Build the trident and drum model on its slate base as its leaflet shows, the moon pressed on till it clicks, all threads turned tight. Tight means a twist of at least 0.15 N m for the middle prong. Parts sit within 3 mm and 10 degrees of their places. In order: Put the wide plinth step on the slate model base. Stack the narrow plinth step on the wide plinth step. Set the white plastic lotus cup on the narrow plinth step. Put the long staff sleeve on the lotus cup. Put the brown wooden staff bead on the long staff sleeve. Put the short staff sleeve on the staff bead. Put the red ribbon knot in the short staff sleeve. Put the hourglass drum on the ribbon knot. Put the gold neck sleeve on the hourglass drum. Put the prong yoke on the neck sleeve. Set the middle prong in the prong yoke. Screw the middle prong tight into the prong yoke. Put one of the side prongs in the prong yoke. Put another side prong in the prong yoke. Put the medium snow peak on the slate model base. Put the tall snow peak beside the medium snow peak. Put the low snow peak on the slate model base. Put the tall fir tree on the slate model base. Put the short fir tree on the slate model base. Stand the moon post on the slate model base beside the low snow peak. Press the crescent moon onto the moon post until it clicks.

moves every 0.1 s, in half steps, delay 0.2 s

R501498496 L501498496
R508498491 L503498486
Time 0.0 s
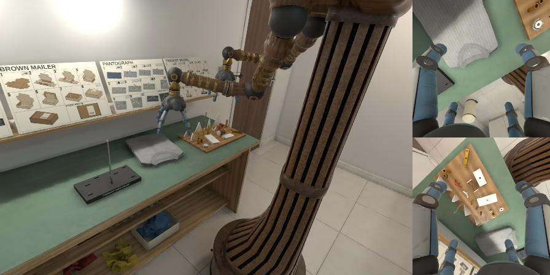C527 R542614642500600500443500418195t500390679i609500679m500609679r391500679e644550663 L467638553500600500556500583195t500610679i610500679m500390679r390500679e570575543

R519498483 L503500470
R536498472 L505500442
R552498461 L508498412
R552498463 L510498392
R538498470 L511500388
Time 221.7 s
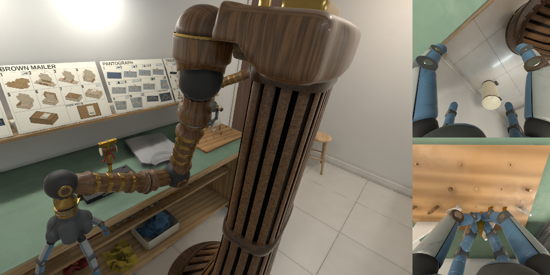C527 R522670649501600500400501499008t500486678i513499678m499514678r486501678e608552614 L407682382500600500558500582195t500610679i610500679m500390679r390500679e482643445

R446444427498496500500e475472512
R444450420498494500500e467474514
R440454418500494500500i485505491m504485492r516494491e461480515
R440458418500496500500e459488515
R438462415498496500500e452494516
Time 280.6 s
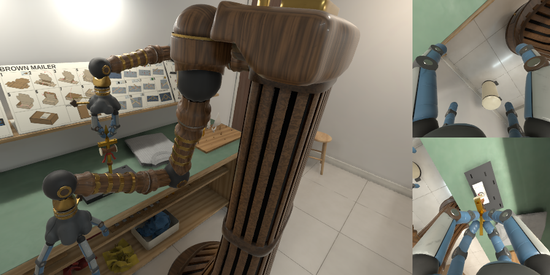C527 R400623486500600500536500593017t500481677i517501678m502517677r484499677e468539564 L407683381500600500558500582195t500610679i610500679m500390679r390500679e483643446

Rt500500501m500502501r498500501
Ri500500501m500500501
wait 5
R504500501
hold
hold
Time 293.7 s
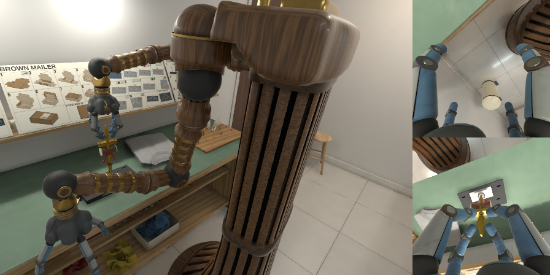C527 R400623486501600500404501529036t500472678i530499678m501528678r468500678e468539564 L407683381500600500558500582195t500610679i610500679m500390679r390500679e483643446

hold
hold
hold
R504500501
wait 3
R504502501500492502500t500494501i504501501m499506501r495500500
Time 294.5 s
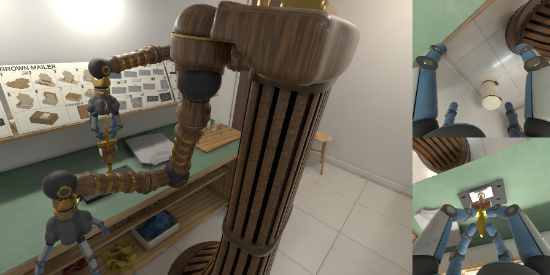C527 R400624486501600500404501529037t500472678i529499678m501528678r471500679e468539564 L407683381500600500558500582195t500610679i610500679m500390679r390500679e483643446

R504508501500482502500
R504516503500478500500t500496500m500504500
R502524502500478500500i502500500
R502532500500486500500
R502532498
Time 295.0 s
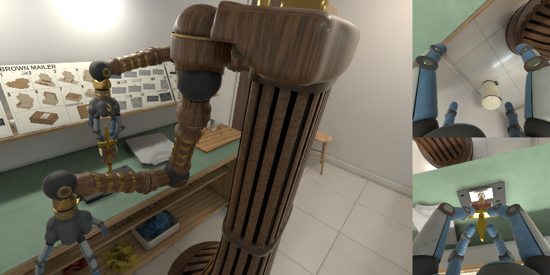C527 R400627486500600500401500517047t500467679i533500679m500533679r467500679e468540564 L407682381500600500558500582195t500610679i610500679m500390679r390500679e483643446

R504524499
R504514501
Re498498498
hold
R502498500
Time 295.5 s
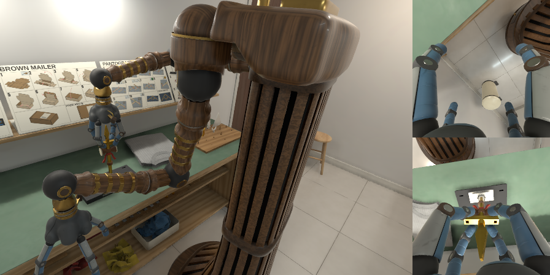C527 R400634486501600500401501513047t500467679i534500679m500533679r466500679e468545563 L407683381500600500558500582195t500610679i610500679m500390679r390500679e483643446

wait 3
Rt500504500i495500500m500496500r506500500
hold
Rt500504500i495500500m500495500r506500500
Rt500504500i494500499m500495500r506500499
Rt500504500m500495500r506500499
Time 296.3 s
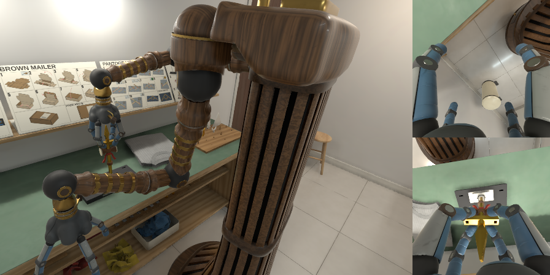C527 R400634486500600500401500513042t500470679i530500679m500531679r470500679e468544563 L407683381500600500558500582195t500610679i610500679m500390679r390500679e483643446

Rt500504500i495500500m500495500r506500500
Rt500504500i496500500m500495500r502500500
Rt500504500i496500500m500495500r499500500
Rt500505500i501500500m500499500
Rt500504498i494500497m500493496r508499496
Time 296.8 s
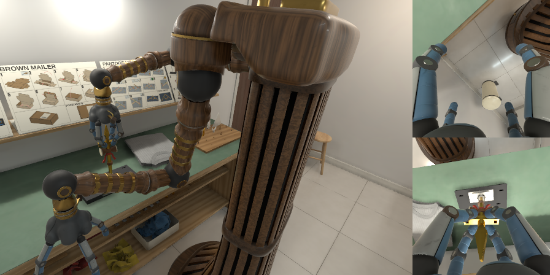C527 R400634486500600500401500513029t500476679i524500679m500524679r477501680e468544563 L407683381500600500558500582195t500610679i610500679m500390679r390500679e483643446

Rt500512493i480500489m501480488r523499488
Rt500520487i469500480m501468479r534499479
Rt500522486i469502479m502468478r534498478
Ri473506482m505472481r529494480
Ri476509484m506473482r527492482
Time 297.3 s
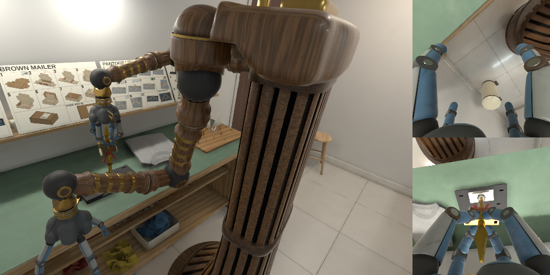C527 R400634486500600500401500513020t500479678i519498677m498519677r481503677e468544563 L407683381500600500558500582195t500610679i610500679m500390679r390500679e483643446

Rr527491482
Ri476510484m507473482r527490481
Ri476511484r527489481
hold
R502492498t500521486i476513484m508473482r527487481
hold
Ri476514484m509473482r527486481
hold
Rt499521486i476515484r527484481
R502492500500492502500
R502492500500460502500t499521486i476517484m510473482r527483481
R502492498500428500500e497496495
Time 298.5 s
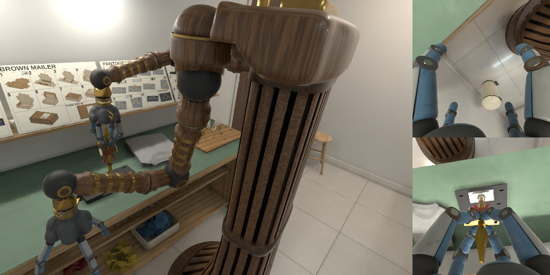C527 R400634486500600500401500512017t500481677i516495675m496517676r483505676e468544563 L407682381500600500558500582195t500610679i610500679m500390679r390500679e483643446

R502492500500438500500t499521486i476517483m512473482r528482480
R502492500500470500500t499522486i477515484m515472482
R502492502t499522485m517472481
Rt498522485i478515484m519473481r530483479
Rt498522485
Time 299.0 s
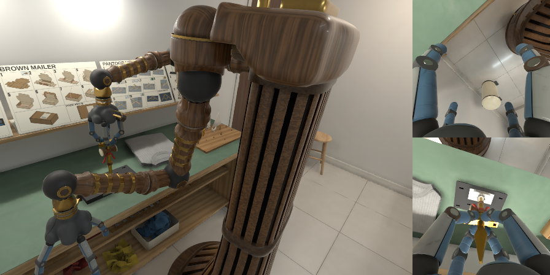C527 R400634486500600500404500474018t500480677i514498675m492517676r481502677e468544563 L407682381500600500558500582195t500610679i610500679m500390679r390500679e482644445

Rt498522485m520473481r530482479
Rt498522485
Rt498522486i478516484m520473481r529481479
Rt498520487i478511485m515473482r529486480
Rt499510494i490507494m504488493r513496493
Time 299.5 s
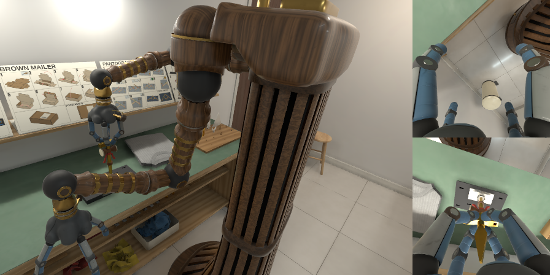C527 R400634486500600500404500473018t500480677i514498675m493517676r482503677e468544563 L407683381500600500558500582195t500610679i610500679m500390679r390500679e482644445

Rt500499500i500501500m500501500r500500501
Ri501501500r499500500
Rt500499500i502501500m501502500r499499500
Rt500499500i502501500r499499499
Rt500497499i503501500m502503500r497499499
Rt500489500i515502501m505513501r487498500
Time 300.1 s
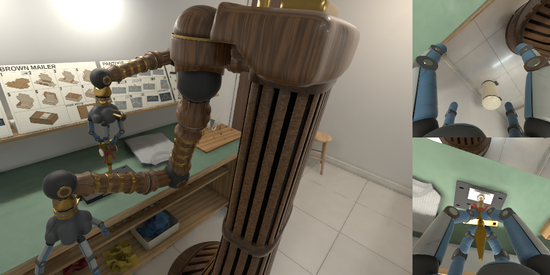C527 R400633486500600500404500473023t500477678i517497676m492519677r479504678e468544563 L407682381500600500558500582195t500610679i610500679m500390679r390500679e482644446

Rt500484500i521503502m507519502r485498501
Rt500486501i516502503m505514502
Rt500496501i508501502m503506501r494499501
Rt500502501r498499501
hold
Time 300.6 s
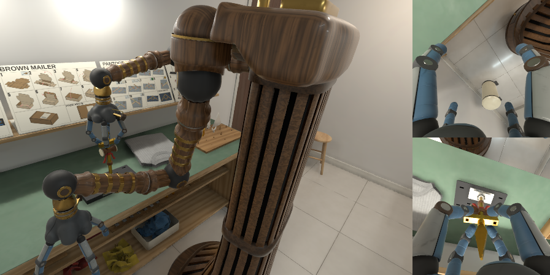C527 R400633486500600500404500472055t500461678i535500678m498536678r466501678e468544563 L407683381500600500558500582195t500610679i610500679m500390679r390500679e482644446

Rt500502500
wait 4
R504500501
R504502501
hold
hold
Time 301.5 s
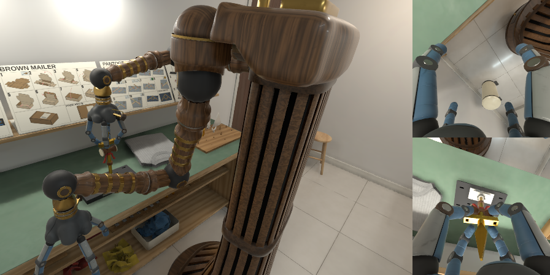C527 R400633486500600500404500472054t500463679i537500679m500536678r463500679e468544563 L407683381500600500558500582195t500610679i610500679m500390679r390500679e482644445

R502488500t500501500i499500500r501500500
R502478500500496502500t500505500i495500500m500496500r505500500
R504464501500482500500t500505500
R506456501500472500500t500505500i495500500m500496500r505500500
R504462501500470500500t500505500i495500500m501496500r505500500e500478500
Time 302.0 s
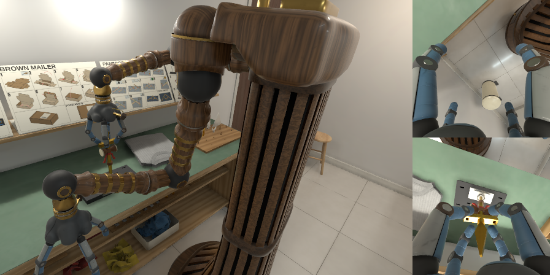C527 R400632486500600500404500471051t500465679i535500679m500536678r465500679e468543563 L407683381500600500558500582195t500610679i610500679m500390679r390500679e482644445

R502474500502474500500i496500500m501496500 Le500496500
R502486500502486500500t500501500i499500500m500499501r501500500
R504496501500496500500t500504498i494500497m500495498r507500497
R502496500t500501500i499500500m500498500r501500500
hold
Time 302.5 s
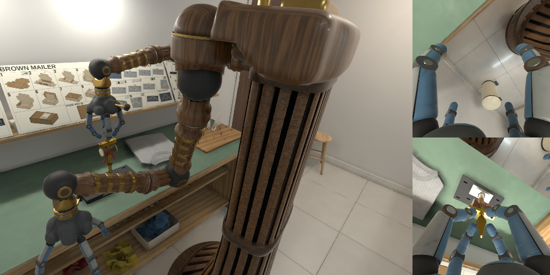C527 R400624486500600500413500451039t500472679i529500679m500530679r471500679e468539564 L407683381500600500558500582195t500610679i610500679m500390679r390500679e483643446

hold
Rt500499500
Rt500505500i495500500m500495500r505500500
hold
Rt500505500i495500500m500495500r506500500
Rt500505500i495500500m500495500r506500500
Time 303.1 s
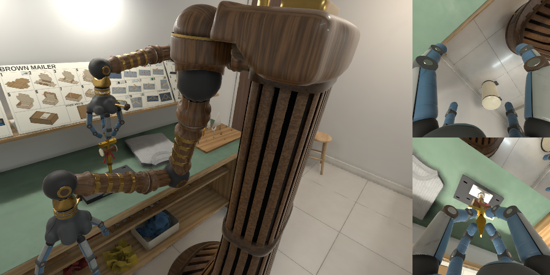C527 R400624486500600500413500451031t500475679i526500679m500526679r475500679e468539564 L407683381500600500558500582195t500610679i610500679m500390679r390500679e483643446

Rt500505500i495500500m500495500r506500500
Rt500505500i495500500m500495500r506500500
Rt500505500i494500500m500495500r506500500
Rt500505500i494500500m500495500r506500500
Ri494500500m500494500r501500499
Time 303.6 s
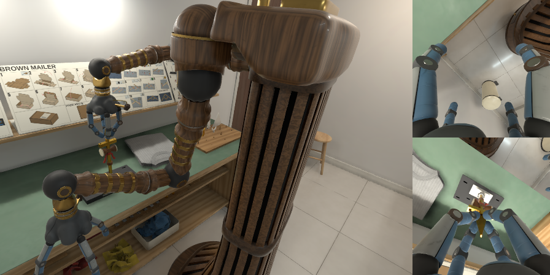C527 R400624486500600500413500451016t500483679i518500679m500519679r483500680e468539564 L407683381500600500558500582195t500610679i610500679m500390679r390500679e483643446

Rt500502499i498500499m500498499r504499498
Rt500511494i486500491m500485491r517499490
Rt500519487i474501481m501473481r530499480
Rt500525483i467501475m501466475r537499473
Ri469502477r535498474
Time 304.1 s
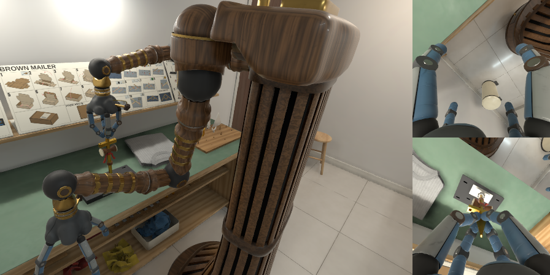C527 R400624486500600500413500451008t500486679i513499678m499514678r486501679e468539564 L407683381500600500558500582195t500610679i610500679m500390679r390500679e483643446

Ri470502478r534497475
Rm503469477
Rr534496475
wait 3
R502494500500508500500i471503479r534495475
R502494500500540500500e497496495
R504494501500574500500
R504494499500568500500t499523484i470506478r534494475e498498498
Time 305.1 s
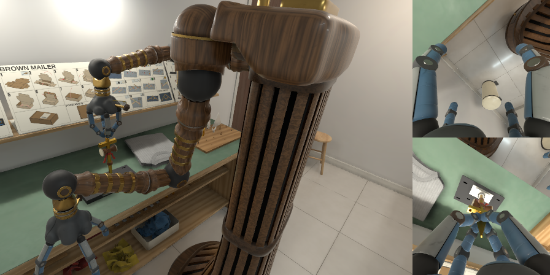C527 R400624486500600500410500456006t500488678i512498677m499513677r488502678e468539564 L407682381500600500558500582195t500610679i610500679m500390679r390500679e483643446

R504494499500534502500r534491475 Le500494500
Ri469508478m500470478
R504494501498502500500t500522485r534490475
Ri469509478r534489475
R504494499500500500500
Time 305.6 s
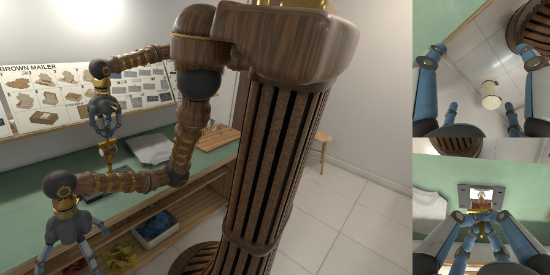C527 R400624486500600500400500493004t500489678i512497677m501512677r488504678e468538564 L407683381500600500558500582195t500610679i610500679m500390679r390500679e483643446

Ri469510477m499470478
R504494499500508500500t500522484r533488475
R504494501500524500500
R504494501500526502500i469511477r533486474
R504494501500514502500
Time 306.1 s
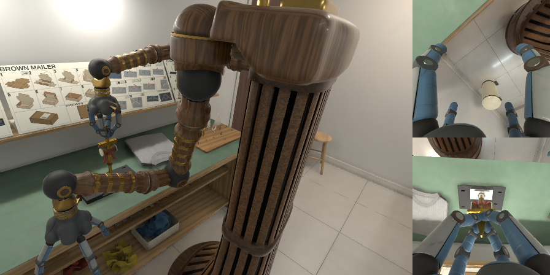C527 R400624486501600500400501497004t500489677i512497677m501512677r488504678e468538564 L407683381500600500558500582195t500610679i610500679m500390679r390500679e483643446

Rt500521485i469513477r533485474
Rr533484474
Ri469514477m498471479
Rr533483474
Ri469515477r533482474
hold
Rt500522485i469516477r534481474
R504492499
Ri469517477r533480474
Rm497471479r534479474
Ri469518476r534479473
Ri469519476
R504492501500506500500
R504492501500518500500
R504492501500530500500i469520476
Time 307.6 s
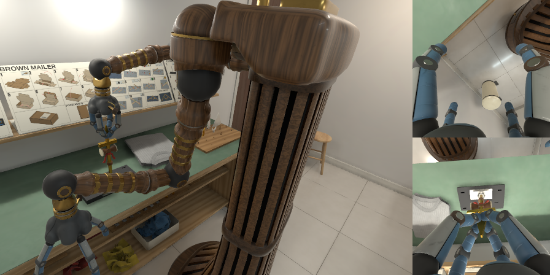C527 R400624486500600500400500505003t500489677i512496677m501512677r488504678e468538564 L407683381500600500558500582195t500610679i610500679m500390679r390500679e483643446

R504492501500524500500
hold
Ri468521475
Rm496472479
hold
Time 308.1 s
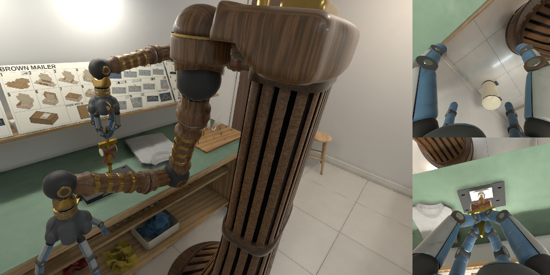C527 R400624486500600500402500519003t500489677i512496677m502512677r488506678e468539564 L407683381500600500558500582195t500610679i610500679m500390679r390500679e483643446

Rm495472479
Rt500516489i473514481m496478485r529485479
Rt500506497i491504496m499492496r510495495
Rt500499500i501500500m500501500r499500500
hold
Rt500500499i501501499m500501499r498499499
Rt500500498i502501499m500501499r498498499
Rt500496499i505502499m499505499r494497499
Rt500489500i513505500m499512501r487495500
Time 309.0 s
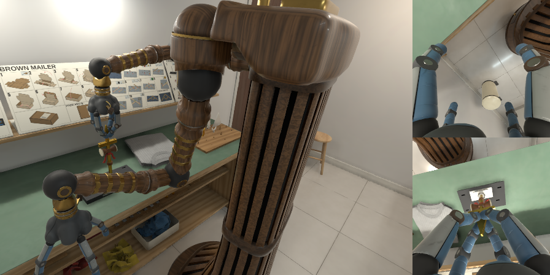C527 R400623486500600500402500520009t500486678i515494678m502514678r485508679e468539564 L407682381500600500558500582195t500610679i610500679m500390679r390500679e483643446

Rt500487501i516506501m499513502r484494500
Ri514506501m499509502r489495501
Ri505502501m499505501r496497501
Ri499500501r501499501
hold
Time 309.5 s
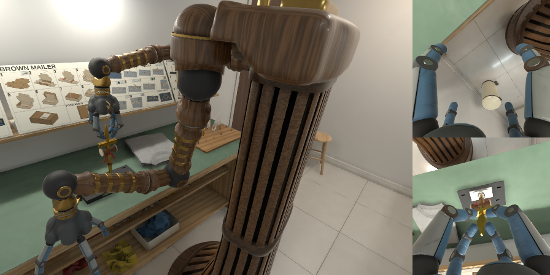C527 R400623486500600500402500520032t500474678i528499678m501526678r472502678e468539564 L407683381500600500558500582195t500610679i610500679m500390679r390500679e483643446

Rt500499501
hold
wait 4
R502500500
hold
R504500499
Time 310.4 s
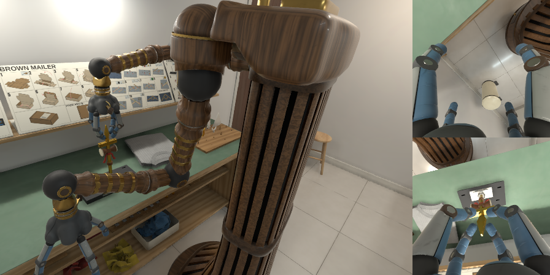C527 R400623486500600500402500520038t500471679i529500679m500529679r471500679e468539564 L407683381500600500558500582195t500610679i610500679m500390679r390500679e483643446

hold
R504498501
hold
R502486500
R504472501
R506448503e502470502
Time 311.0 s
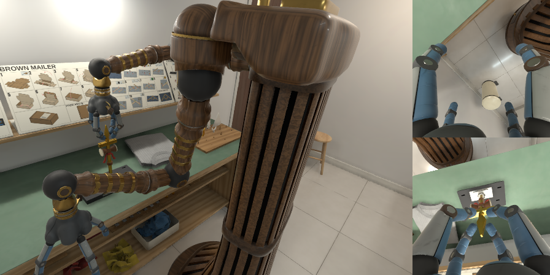C527 R400624486500600500402500520038t500471679i529500679m500529679r471500679e468539564 L407683381500600500558500582195t500610679i610500679m500390679r390500679e483643446

R511428508e508458512
R524426525e521460530
R540444546500498500500e532472549 Le498500500
R555472567498496500500e548486570
R564496581498496500500e557498578
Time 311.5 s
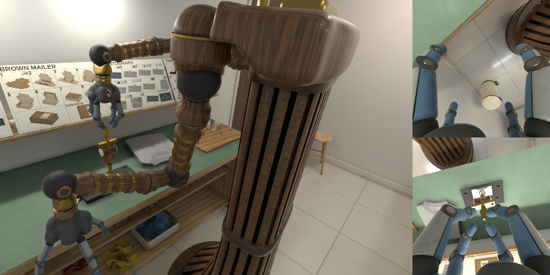C527 R402610489500600500402500520038t500471679i529500679m500529679r471500679e470530567 L407683381500600500558500582195t500610679i610500679m500390679r390500679e483644445

R568514586498496500500e566508581
R566520583e567512575
R566528583500498498500e569514570
R564532583500496498500e575516569
R564532585500496500500e579518566
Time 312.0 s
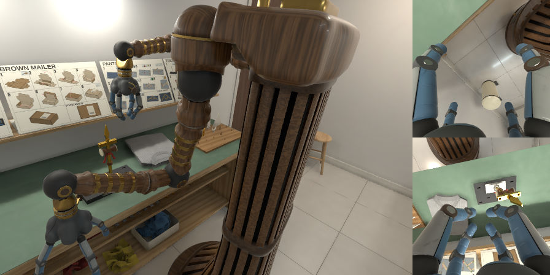C527 R418609510498600499401499517038t500471679i529500679m500529679r471500679e487529589 L407682382500600500558500582195t500610679i610500679m500390679r390500679e482643446

R564532585500496500500e581516560
R564534583e583518556
R562534583500498500500e584516550
R562534583500496500500e585516544
R562536583e588520541
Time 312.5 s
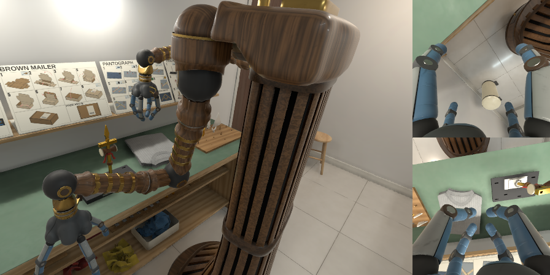C527 R434618533498600498401498514038t500471679i529500679m500529679r471500679e509533606 L407682381500600500558500582195t500610679i610500679m500390679r390500679e482643446

R560536580500498500500e589518535
R560536580500496500500e592512531
R560534582e593510527
R562536583500498500500e592514521
R562536581500496500500e592516517
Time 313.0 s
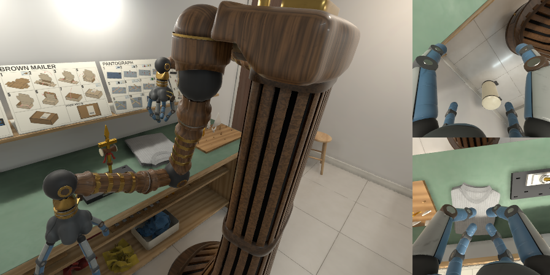C527 R450628556497600498401498510038t500471679i529500679m500529679r471500679e534537618 L407682382500600500558500582195t500610679i610500679m500390679r390500679e482643446

R560536580e589514512
R560538580500498500500e582508507
R558536580500498500500
R560536580502496500500
R558536580e574510497
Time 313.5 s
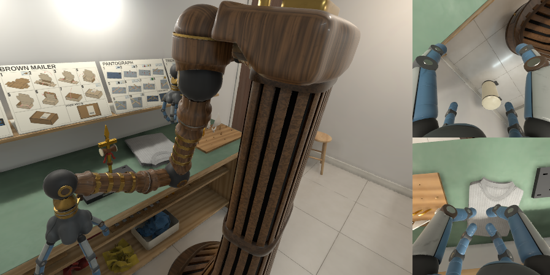C527 R467639578497600497400497508038t500471679i529500679m500529679r471500679e560541622 L407682382500600500558500582195t500610679i610500679m500390679r390500679e482643446

R560538580500498500500e568510494
R558538580500498500500e562510493
R559540578500498500500e561512491 Le500502500
R559538578502496500500e555512490
R558540580502496500500e551512489
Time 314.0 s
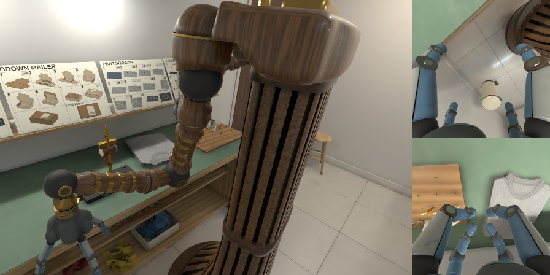C527 R483650601497600496400497505038t500471679i529500679m500529679r471500679e581544621 L407682382500600500558500582195t500610679i610500679m500390679r390500679e482644445

R557542578e547518488
R556542573500498500500e539518489
R552544569e530522489
R546544559502498500500e520524491
R538540548e516522493
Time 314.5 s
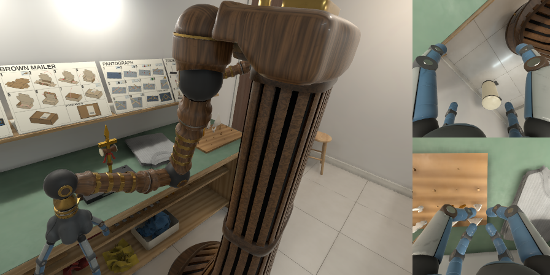C527 R498661623496600495400496502038t500471679i529500679m500529679r471500679e595548618 L407682382500600500558500582195t500610679i610500679m500390679r390500679e482643446

R524532533502498500500e507520495
R515524519e503518496
R509512508502500500500e498508500
R504504503
hold
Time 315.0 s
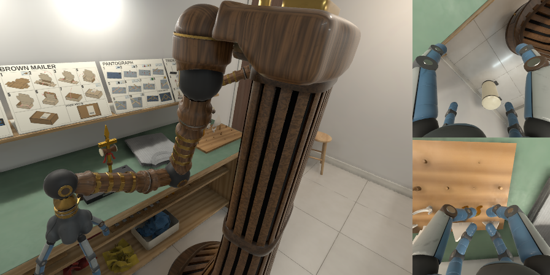C527 R507672635496600495400496500038t500471679i529500679m500529679r471500679e600554616 L407682382500600500558500582195t500610679i610500679m500390679r390500679e482643445

hold
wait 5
R499498496
R499498494
hold
hold
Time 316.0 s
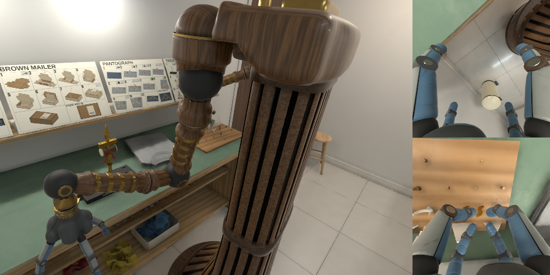C527 R507673636496600496400496500038t500471679i529500679m500529679r471500679e599554616 L407682382500600500558500582195t500610679i610500679m500390679r390500679e482643445

R500500498500500502500t500502500i498500500m500498500r502500500
R500506498t500506500i495500500m500495500r505500500
R501512496500500502500i495500500r505500500
R501518496t500502500i497500500m500498500r502500500
R501522496500500502500t500504498i494500497m500494497r506500497
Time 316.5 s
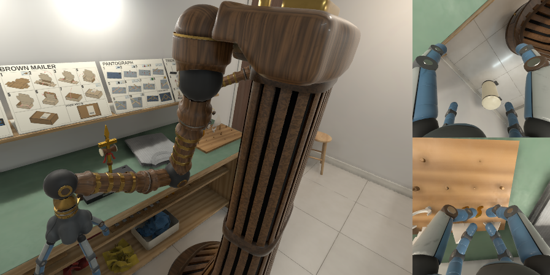C527 R507673636495600495400495500036t500472679i528500679m500528679r472500679e600554616 L407682382500600500558500582195t500610679i610500679m500390679r390500679e482643445

R499522496t500502500i497500500m500498500r502500500
R500522498t500504498i495500498m500495498r505500498
R500520498t500507497i491500496m500491496r510500496
R500516498t500499501i501500501m500501501r499500501
R501510496
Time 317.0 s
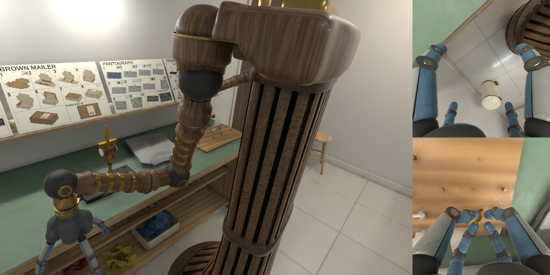C527 R507680636494600495400494500023t500479678i521500678m500522678r478500678e599559615 L407682382500600500558500582195t500610679i610500679m500390679r390500679e482643445

hold
hold
hold
Rt500506500i495500500m500495500r505500500
hold
Rt500506500i494500500m500495500r506500500
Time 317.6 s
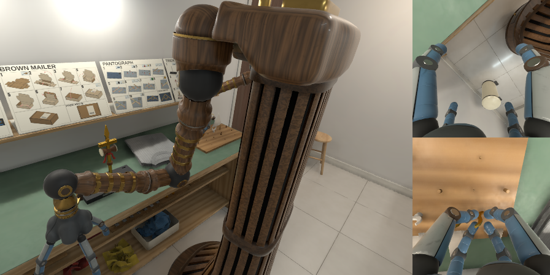C527 R507683635494600495400494500024t500478679i522500679m500522679r478500679e599561615 L407682382500600500558500582195t500610679i610500679m500390679r390500679e482643445

Rt500506500i494500500m500495500r506500500
Rt500506500i494500500m500495500r506500500
Rt500506499i494500499m500494499r506500499
R500498498t500502499i498500499m500498499r502500499
Rt500506496i492500495m500492495r509500495
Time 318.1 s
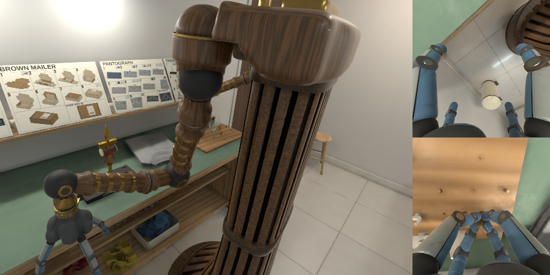C527 R507683635494600495400494500009t500487680i514500680m500516680r485500680e599561615 L407682382500600500558500582195t500610679i610500679m500390679r390500679e482643445

Rt500511494i485500491m500485491r515500491
Rt500514492i481500488m500481488r519500488
Rt500513492
Rr518499489
Rm500482489
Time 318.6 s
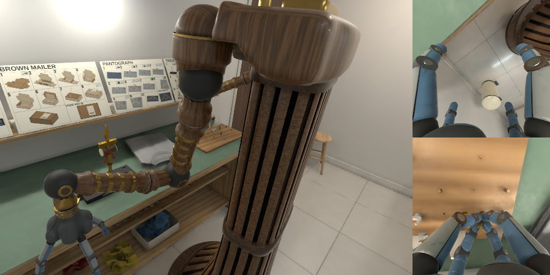C527 R507683636494600495400494500005t500489679i513500679m500514679r487501679e599561615 L407682382500600500558500582195t500610679i610500679m500390679r390500679e482643445

Rt500512493i482500489
hold
R500492498
R500486498
R498470491e497478506
R491448480
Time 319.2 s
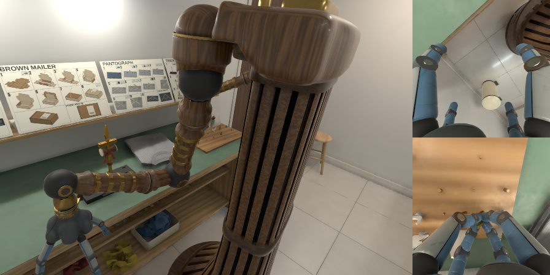C527 R507682636494600495400494500005t500489679i512500679m500514679r487501679e599561615 L407682382500600500558500582195t500610679i610500679m500390679r390500679e482643445

R482432464500500498500
R473428448
R463430436500498498500e477462512
R454436428e467462514
R449444422500500498500
